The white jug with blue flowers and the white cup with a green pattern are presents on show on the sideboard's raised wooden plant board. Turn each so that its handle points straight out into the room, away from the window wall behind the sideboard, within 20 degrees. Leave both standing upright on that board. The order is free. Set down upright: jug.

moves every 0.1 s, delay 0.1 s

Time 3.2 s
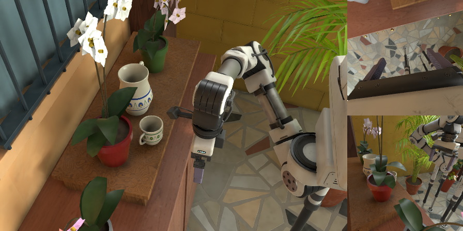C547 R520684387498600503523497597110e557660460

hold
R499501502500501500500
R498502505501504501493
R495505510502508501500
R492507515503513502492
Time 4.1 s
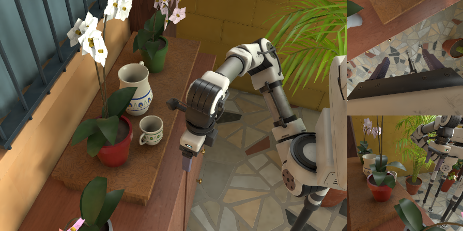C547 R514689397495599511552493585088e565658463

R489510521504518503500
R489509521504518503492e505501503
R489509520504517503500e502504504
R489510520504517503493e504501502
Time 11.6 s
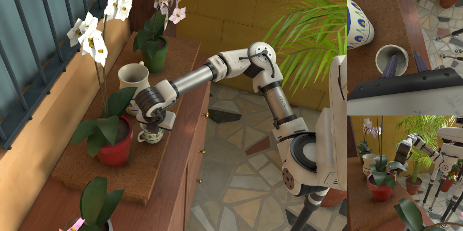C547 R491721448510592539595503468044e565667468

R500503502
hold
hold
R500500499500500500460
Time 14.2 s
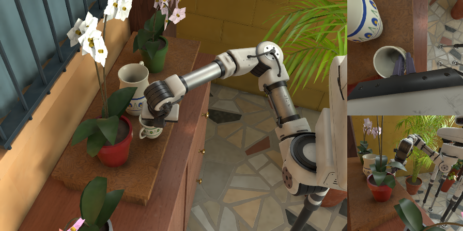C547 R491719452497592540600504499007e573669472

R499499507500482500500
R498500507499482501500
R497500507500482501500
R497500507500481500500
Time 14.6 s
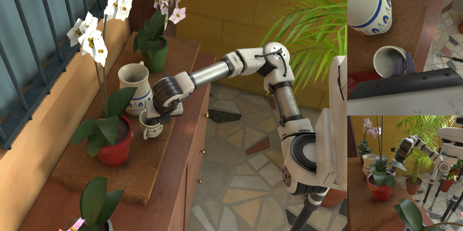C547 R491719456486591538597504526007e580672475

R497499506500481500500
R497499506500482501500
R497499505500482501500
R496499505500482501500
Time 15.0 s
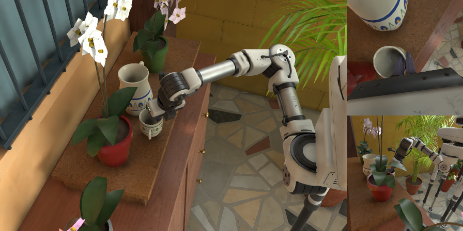C547 R490719458478591534587503548007e584675477

R495500505500482500500
R495500505500482500500
R495499504500482501500
R495499503500482501500
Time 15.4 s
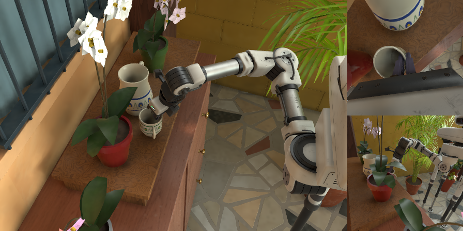C547 R488719460470591527571503570007e588680479

R495500503500482500500
R495500503500482500500
R495499503499482500500
R495499502499481501500
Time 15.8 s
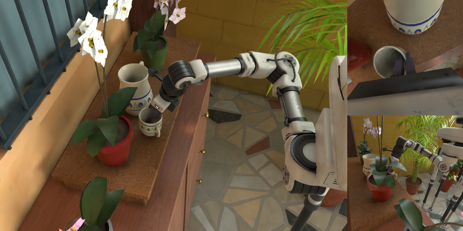C547 R486719462463591518550503587007e590685481

R494499501500481501500
R494500500500482500500
R494500500500482500500
R495500500500482501500
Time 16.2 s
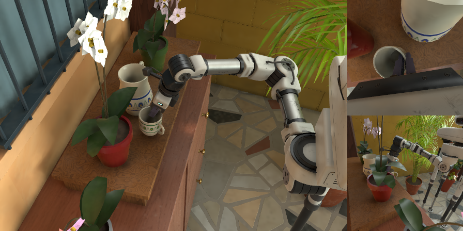C547 R483719462460591506524504597007e590691482

R495500499500482501500
R494502499500482500500
R494504499500482500500
R495505498500484500500
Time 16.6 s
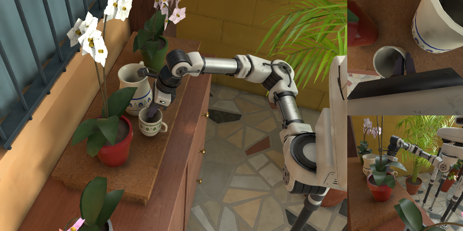C547 R480719462460591494493503600007e587697483

R497504499500488500500
R499503499500492500500
R500504499
R500505499500499500537
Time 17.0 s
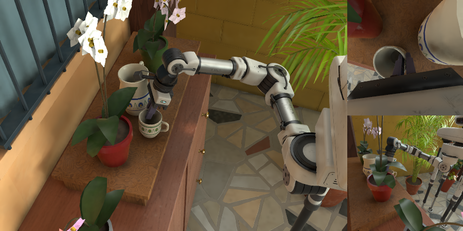C547 R479721462461591488477503597007e586699483

R500504500
hold
hold
hold
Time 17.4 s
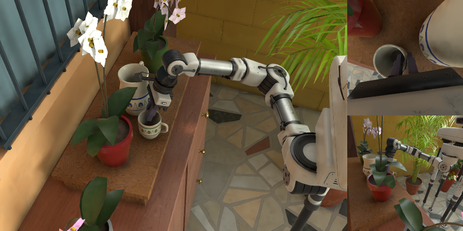C547 R479723461461591488477503597028e586700483

hold
hold
hold
R501497501
R503492501
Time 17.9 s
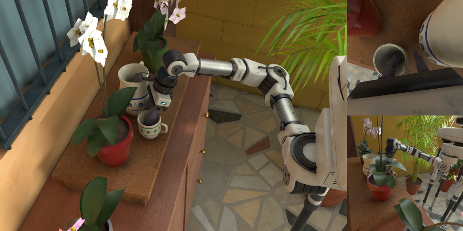C547 R479723462461591488477503597044e586700483

R507481503
R512471504
R515461507500500502500
R516453510500500503533
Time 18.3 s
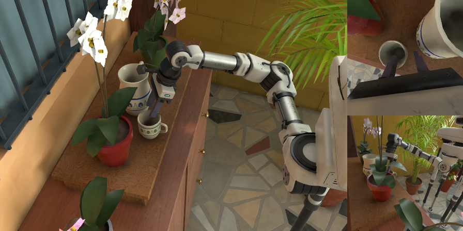C547 R484711463460591488477503597044e589694482

R512449515500500503500
R505451521500500504540
R489461527500500504540
R474472532500500504540
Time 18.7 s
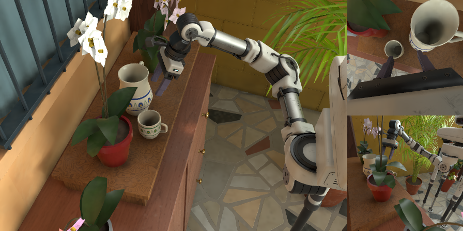C547 R486690472455589488477502597077e589686481

R463485532501500504533
R462496528501500503500
R471500519501500502500
R483501511
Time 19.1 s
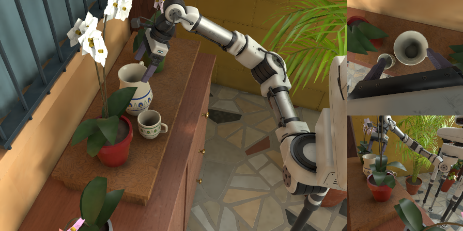C547 R473687483452587488476501597110e579683479

R492501505
R497501501500501501500
hold
hold
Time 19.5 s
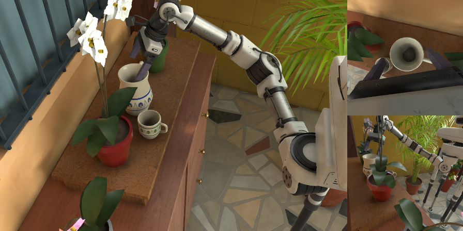C547 R470687484451586488477500597110e575683478

R500507501
R499515501
R495519500
R491519498
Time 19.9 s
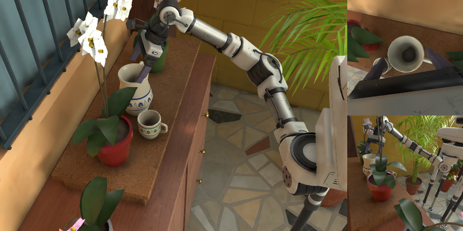C547 R469691485451586488477500597110e576685479

R489518497
R490517497
R492514498
R495510498
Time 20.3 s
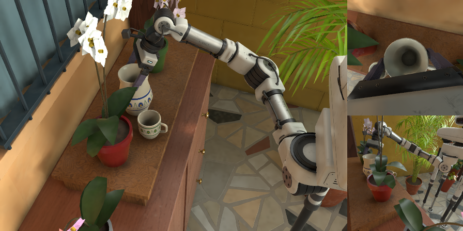C547 R465698484451586488477500597110e574689479

R497505499
hold
hold
R500500500500500500460
R500500500500500500460
R500500500500500500460
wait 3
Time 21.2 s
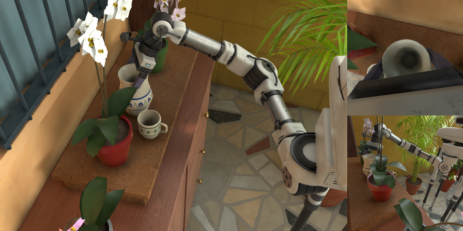C547 R464700484451586488477500597110e573690479

hold
R500500500500500500460
R500500500500500500490
R500497500500500500490
R500494500500500500490
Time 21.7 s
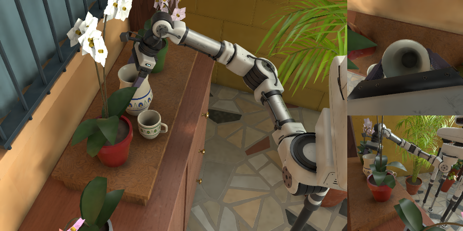C547 R464700484451586488477500597103e573690479

R500489500
R501487499
R501491499
R501495500
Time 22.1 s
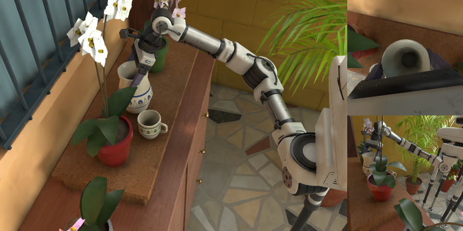C547 R464697483451586488477500597103e572688479

hold
hold
hold
hold
R500499500501502500500
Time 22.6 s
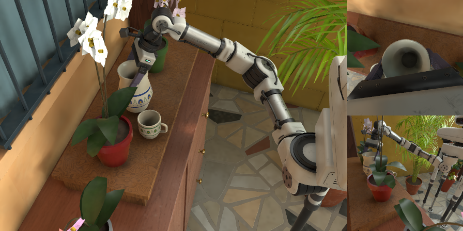C547 R464696484451586488477500597103e572688478

R500498500501505500500
R501498500500510500500e504500501
R502498501500514500500
R502499501500517500500
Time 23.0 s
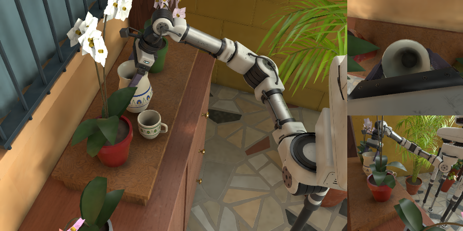C547 R464696484450586495491500600103e574687479

R502499501500518500500
R501498501500517500500
R501498501500517500500
R502499502500518500500
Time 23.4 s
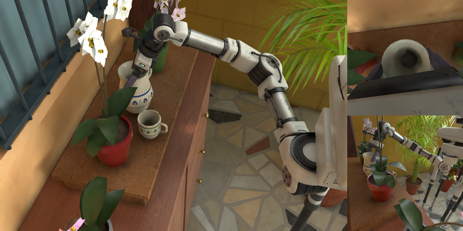C547 R464696484450586507514500599103e576685479

R502499502500518500500
R502498502500517499500
R502498502500517499500
R502498502500518500500
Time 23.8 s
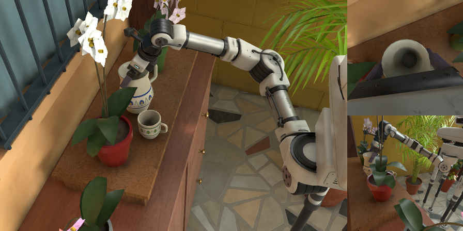C547 R465696485454586520539500592103e576680477

R503499503501518500500
R502499502500518500500
R502498502500518500500
R502498502500517499500
